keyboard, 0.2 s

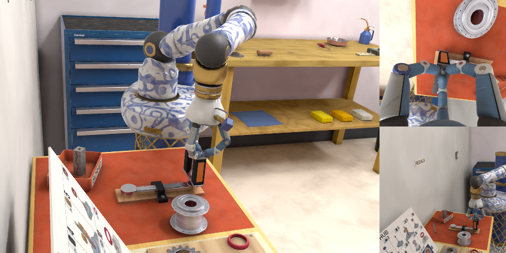R 64 438 865, 0 100 0, -100 0 2, 15, tips 0 -15 132, 13 9 133, -13 7 133. Base. Camera 555, 3 39 92, 100 -9 0

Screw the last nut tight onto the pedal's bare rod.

> d1 q24
